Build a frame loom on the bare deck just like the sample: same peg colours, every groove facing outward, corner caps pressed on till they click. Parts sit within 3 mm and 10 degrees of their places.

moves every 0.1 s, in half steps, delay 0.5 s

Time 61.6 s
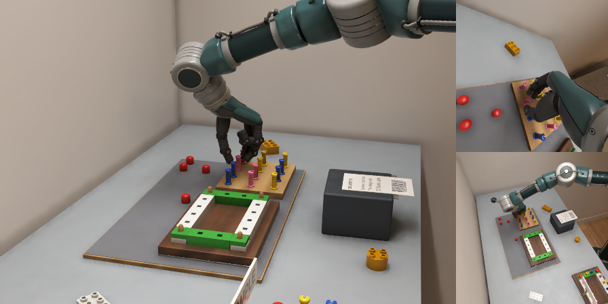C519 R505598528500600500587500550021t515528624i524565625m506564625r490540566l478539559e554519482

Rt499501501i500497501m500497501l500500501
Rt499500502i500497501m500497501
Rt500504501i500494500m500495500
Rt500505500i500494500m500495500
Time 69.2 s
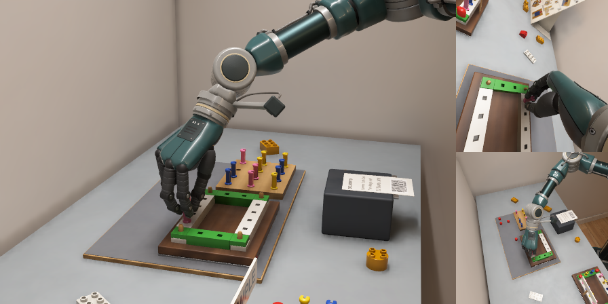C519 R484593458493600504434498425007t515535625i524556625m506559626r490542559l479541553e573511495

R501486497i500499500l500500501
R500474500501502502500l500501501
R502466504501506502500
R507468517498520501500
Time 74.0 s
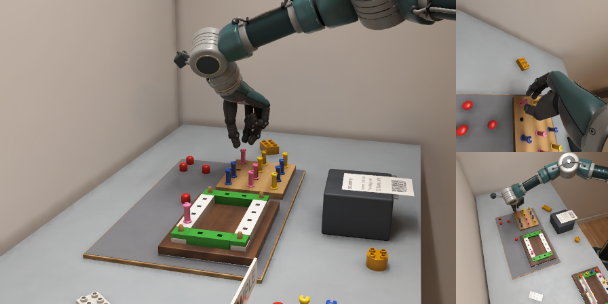C519 R507591538500600500571500570018t515531625i524563625m506564625r490540566l479539559e562513488

R503504497
hold
hold
Rt500504499i500498500m500498500
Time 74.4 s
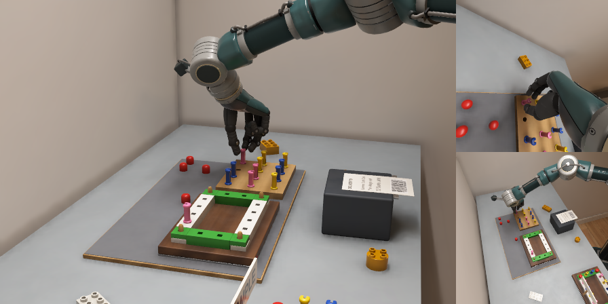C519 R507596538500600500571500570018t515531625i524563625m506564625r490540566l479539559e560515487

Rt500506499i500496500m500496500
Ri500496500
Rt500504500i500495500m500496500
Ri500495500m500496500
Rt500503500i500495500m500496500
Rt500503500i500495500m500496500
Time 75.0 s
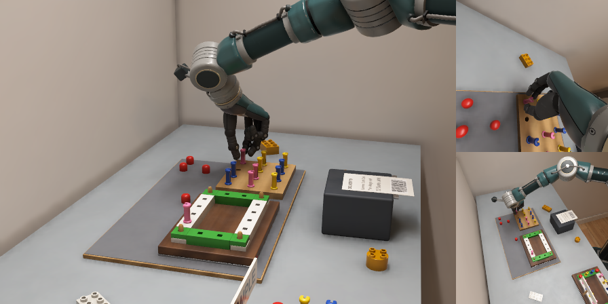C519 R507598538500600500571500570017t515531625i524563625m506563625r490540566l479539559e559516487

Rt500502500i500495500m500496500
Rt500499500m500495500
Rt500501500i499498500m501500500
Rt500506498i499497498m500499498r500500499
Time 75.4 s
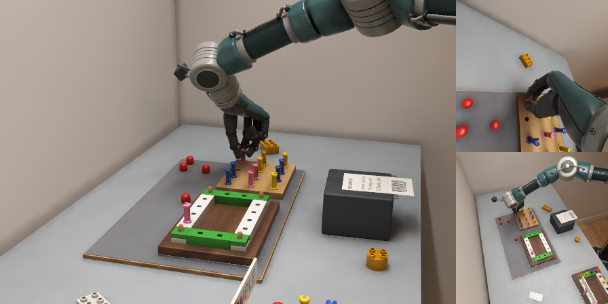C519 R507598538500600500571500570005t515537624i524557625m506558625r490540566l479539559e559516487

Rt501511497i498496498m500497498r500500497l500500497
R503496497l501500497
R503482497r500500497
R503464497i499495498m500496498r500500497l501501498
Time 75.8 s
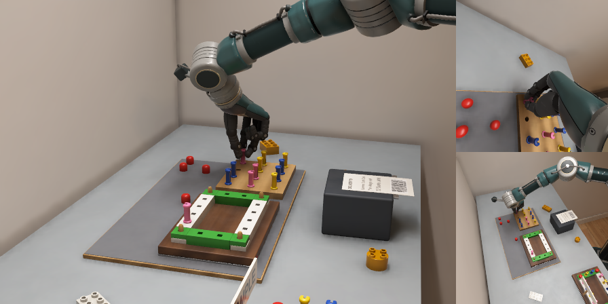C519 R507598538500600500571500570001t515537625i525553626m506554626r490540566l479539559e559516487

R504438498l500500498
R502422495500496500500r500500497l500500498
R500430485500482500500t500508497l500500498
R495452472500462500500r500501497l500501498e539474521
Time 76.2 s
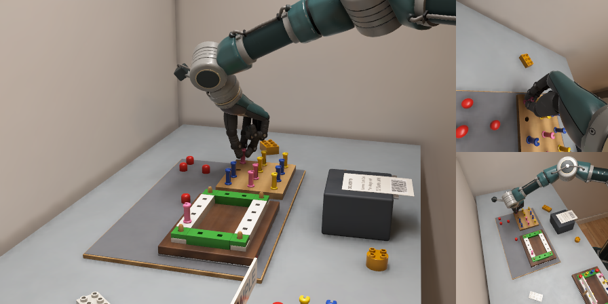C519 R507597538500600500571500570000t515539624i524552626m506555625r490540563l479539557e560515487

R490476456498436501500e552472526
R484490442498416501500e560466525
R483498433499402503500r499501498l500501498
R482500430499398503500
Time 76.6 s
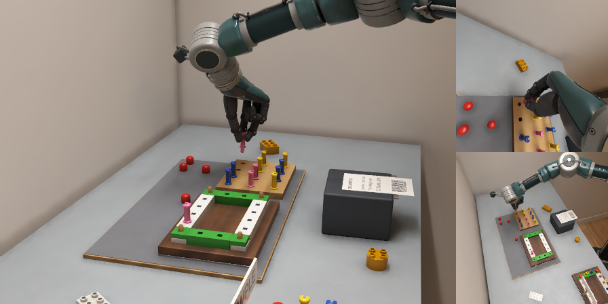C519 R507587537500600500571500571000t515539624i524552625m506554625r490540560l479540555e564511489

R483498429499396503500
R482498430499396503500r500502499
R482500430499396503500
R482500430499398503500
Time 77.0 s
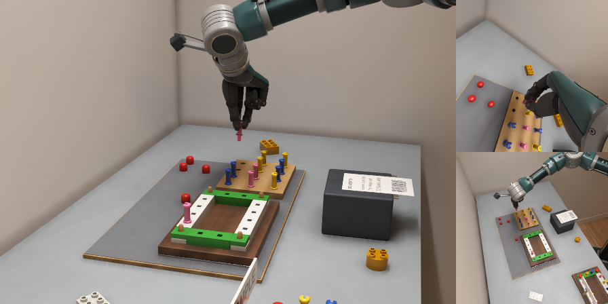C519 R505581530500600500537501593000t515539624i524552625m506554625r490541558l479541553e575504495

R482500430500398504500
R482500432500400504500
R484498442500412504500
R486498452500428504500
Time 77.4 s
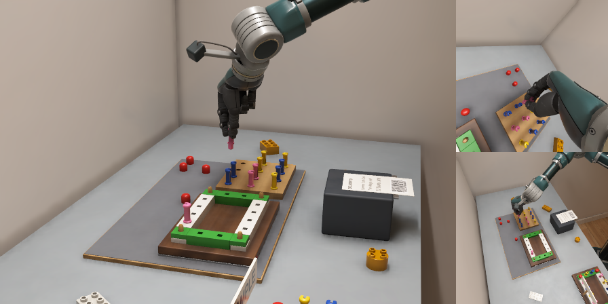C519 R501580515499600499465501594000t515539624i524552625m506554625r490542556l478542551e587497497

R488498460499438503500
R489500459499438503500e504554516
R489498457499436503500e511582521
R490498454500434504500e501594519
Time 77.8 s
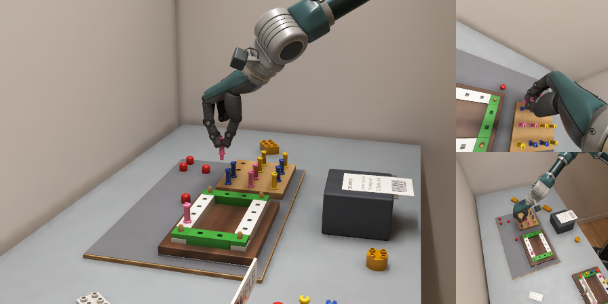C519 R497581501498600498412500547000t515539624i524552625m506554625r490543556l478542551e593494498

R489498453502430504500
R487500449502428504500
R489508457502438504500
R493524473502460504500
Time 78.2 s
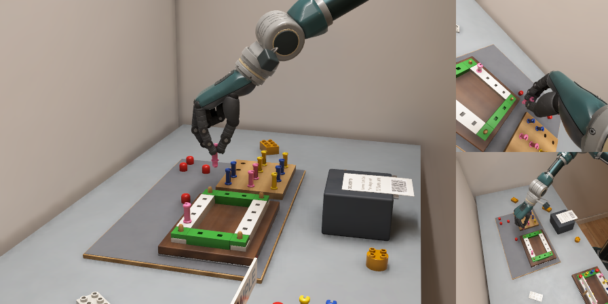C519 R494581492498600497400498501000t515539624i524552625m506554625r490543556l478542551e594496499

R499534487501480502500
R500534496
R501524497t501507498i499497499m499495498
R502512499
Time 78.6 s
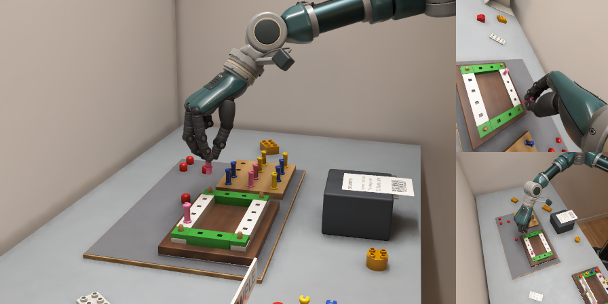C519 R492581483497600496411495455000t515539624i524552625m506554625r490543556l478542551e593513502

hold
hold
hold
hold
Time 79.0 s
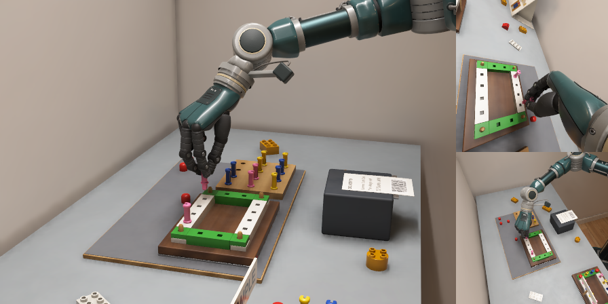C519 R490587479496600496421494439000t515539624i524552625m506554625r490543556l478542551e589518501

hold
hold
hold
R502500499502494499500
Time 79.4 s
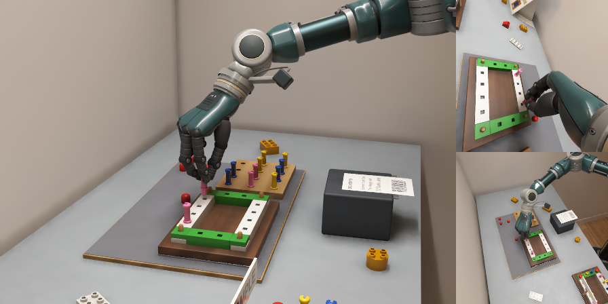C519 R490588479496600496421494439000t515539624i524552625m506554625r490543556l478542551e588519501

R502502499504482500500
R501504497505476502500
R501506497503478503500
R500506496503484501500
R501508497
R501510497
R502512499
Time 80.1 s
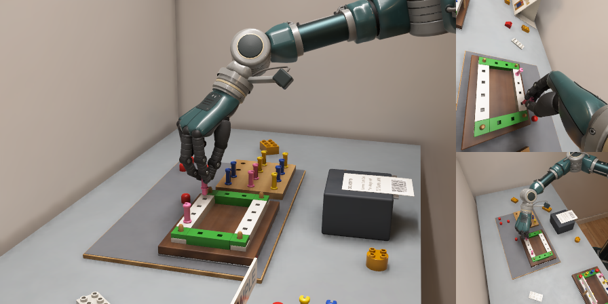C519 R490589480496600497426495433000t515539624i524552625m506554625r490543556l478542551e587520500

R502510499
R502510499
R501508497
hold
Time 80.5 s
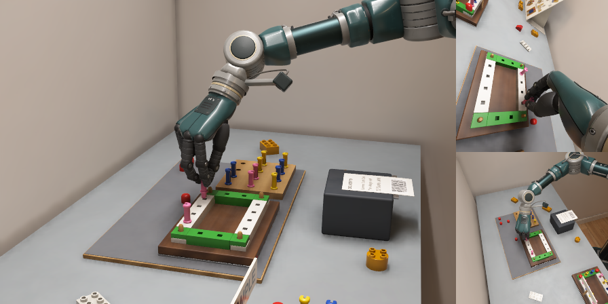C519 R490590479495600499433496426000t515539624i524552625m506554625r490543556l478542551e585521500

Rt499507498i499496499
hold
hold
Rt500504499i499498499m500498499
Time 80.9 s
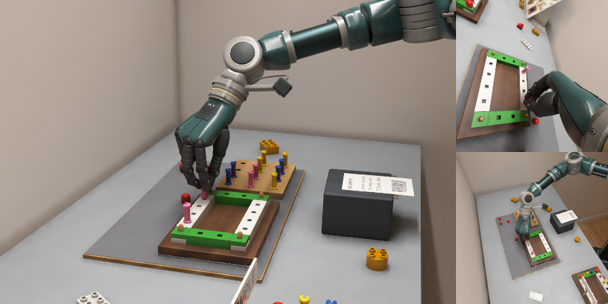C519 R490593480495600499433496426000t515539624i524552625m506554625r490543556l478542551e585522500

Rt500501500i500500499m500499500
Rt500499500i500501500m500501500
Rt500499500i500502500m500502500
Rt500498499i500503500
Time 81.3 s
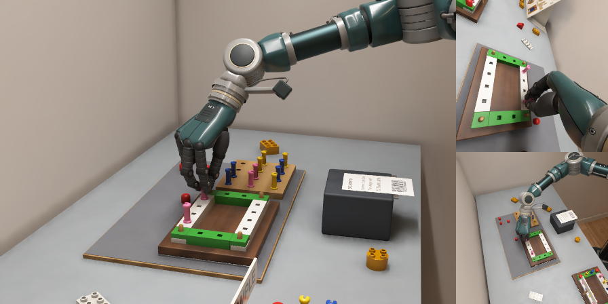C519 R490593480495600499433496426000t515539624i524552626m506553625r490543556l478542551e585522500

Rt500497500i500503500m500503500
Rt500493500i500510500m500508500r500498502l500499502
Ri500511500m500510500r500499504l500499503
Ri500508500m501506500r500498507l501497504
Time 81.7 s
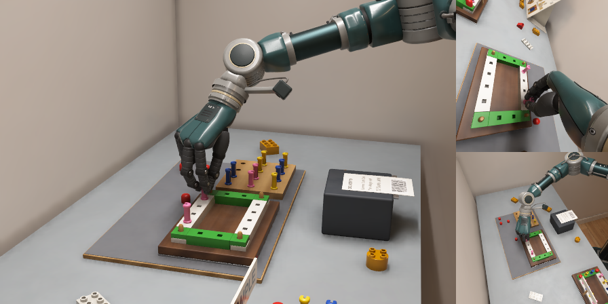C519 R490593480495600499433496426000t515538625i524552625m506554625r490543556l478542551e585522500

Ri500502500m501501500l501499505
R504494498i500499500r500500504
R504478498r500500502l500500503
R504466500500504500500i500499500r500500502
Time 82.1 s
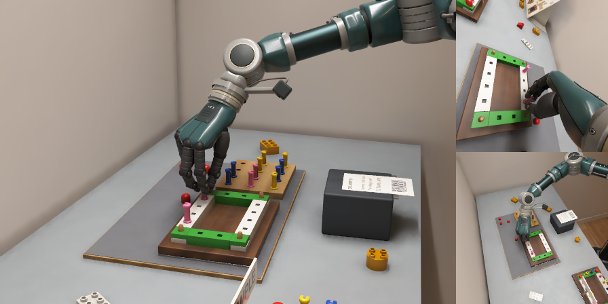C519 R490593480495600499433496426009t515534624i524557625m506559625r490543556l478541551e585522500

R506468504500514500500l500500502
R512478512500532500500r500500502
R519490525497560499500r500499501
R526498530497576499500
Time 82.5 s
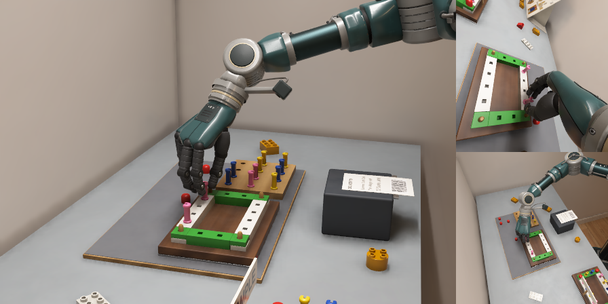C519 R490593480495600499433496426019t515530624i524564625m506564625r490541563l479539557e585522500

R524498527497568499500
R517498519497554499500
R513500516497548499500
R516502517499548498500
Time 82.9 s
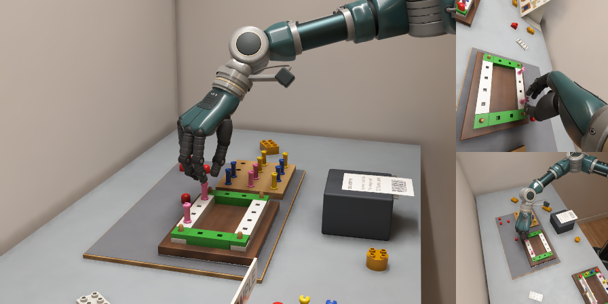C519 R491588481495600499425496434018t515530624i524563625m506564625r490541565l478539559e589519501

R515500515500546500500e471426473
R514500512498542501500
R514500512497540499500
R512498514497540499500
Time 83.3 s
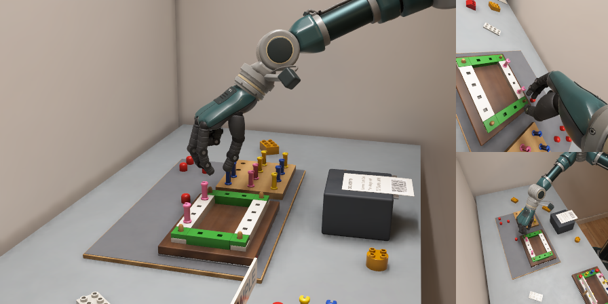C519 R496587487496600499403496474018t515530624i524563625m506564625r490540566l478539559e595505501

R513498516500540500500
R514498518500546500500
R522498528499570498500
R529498538497594499500
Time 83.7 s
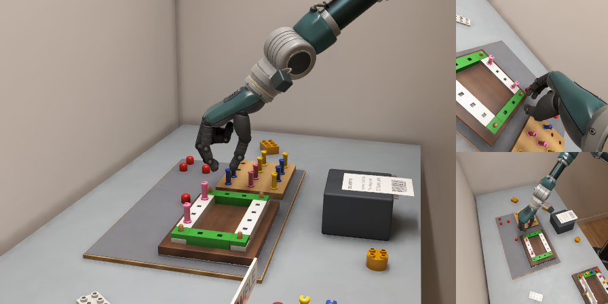C519 R498587491496600499400496505018t515530624i524563625m506564625r490540566l478539559e591491497

R534498544497606499500
R534500544499608498500
R534500544498610496500
R533500543498610496500e452528494
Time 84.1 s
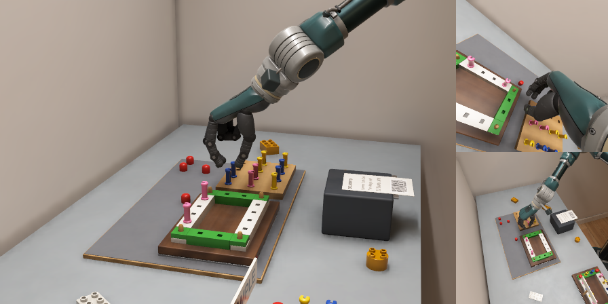C519 R501587494497600499406497534018t515530624i524563625m506564625r490540566l478539559e595495499

R536500544498610496500e449534493
R536500544498610496500
R536500544498610496500
R536500544499608498500
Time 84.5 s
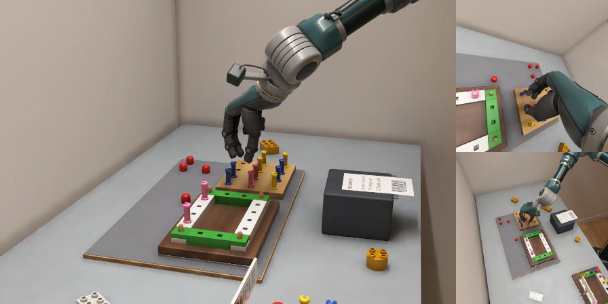C519 R507587503497600499450499587018t515530624i524563625m506564625r490540566l478539559e594500500

R536500544499608498500
R536500544499610498500
R536500544499610498500
R536500544499606498500e456536482
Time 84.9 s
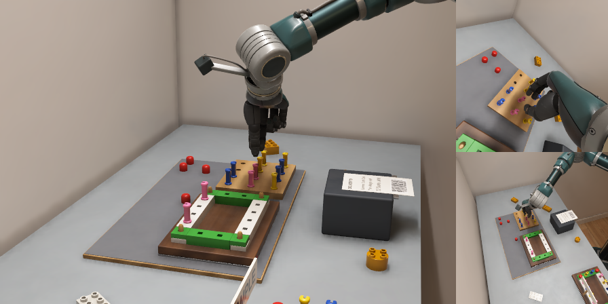C519 R514587513498600500525501597018t515530624i524563625m507564625r490540566l478539559e585505499

R531500539499596498500
R526504530499580498500
R519516520500552500500
R510522509500528500500
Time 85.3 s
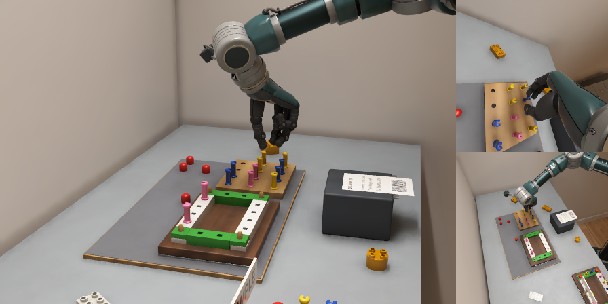C519 R521587522499600500585501552018t515530624i524563625m507564625r490540566l478539559e577509496

R507514501
hold
hold
hold
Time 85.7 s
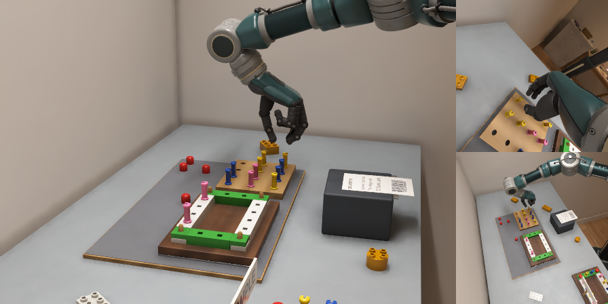C519 R528588531500600500599499486018t515530624i524563625m506564625r490540566l478539559e569515493

hold
R504498494
hold
R507496491
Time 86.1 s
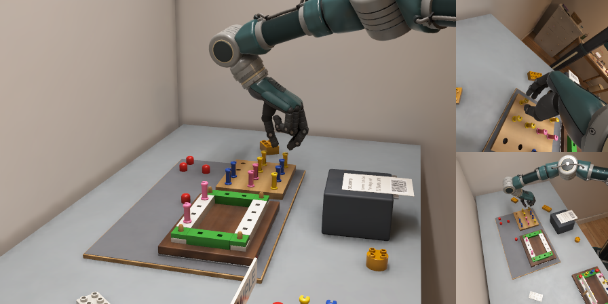C519 R528591533500600500596499474018t515530624i524563625m506564625r490540566l478539559e565518490

hold
R506496493500502500500
hold
hold
R506510493500502500500
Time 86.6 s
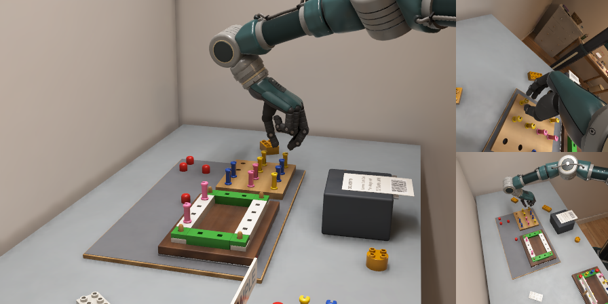C519 R528591533500600500597500474018t515530624i524563625m506564625r490540566l478539559e565518490

R508522492501506502500
R508530492
R506530493500502500500
R506518493
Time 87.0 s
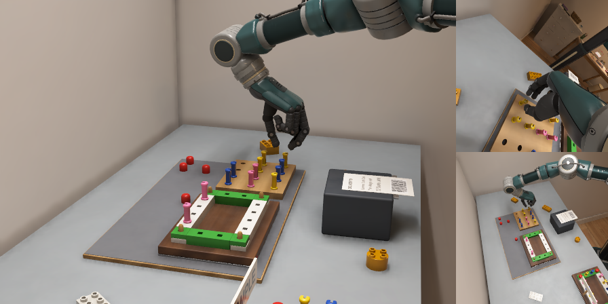C519 R529591532500600500596500473018t515530624i524563625m506564625r490540566l478539559e566517491

hold
hold
hold
hold
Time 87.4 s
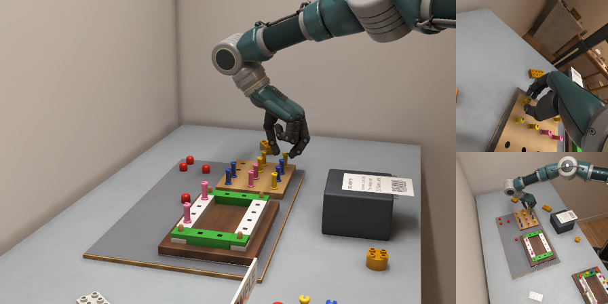C519 R529596532500600500596500471018t515530624i524563625m506564625r490540566l478539559e564518490

hold
R506494493e491496495
hold
hold
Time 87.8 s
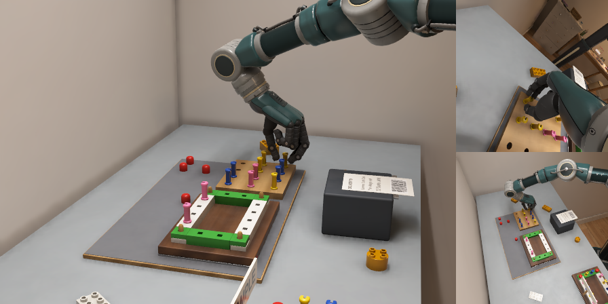C519 R529598532500600500596500471018t515530624i524563625m506564625r490540566l478539559e562520489

hold
hold
Rt500505500i500495500m500495500
hold
Rt500505500i500495500m500495500
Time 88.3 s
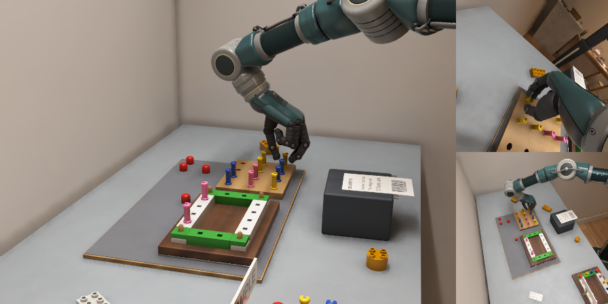C519 R529598532500600500596500471018t515530624i524563625m506564625r490540566l478539559e562519488

Rt500504500i500495500m500495500
Rt500504500i500495500m500495500
Rt500504500i500495500m500495500
Rt500502499i499499499m500499499
Rt501506498i499498499m500498499r500500499l501500499
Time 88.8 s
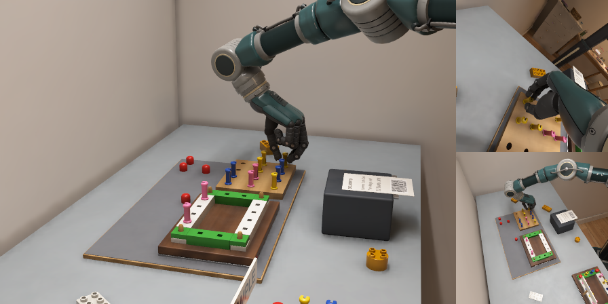C519 R529598532500600500596500471010t515534624i524559625m507559625r490540566l478539559e562519488

Rt501510496i499496498m499497498r500500497l501500497
Rt501509497
R506486493i499495498m499496498r500500497l501500497
R506470493i498494498r500500497
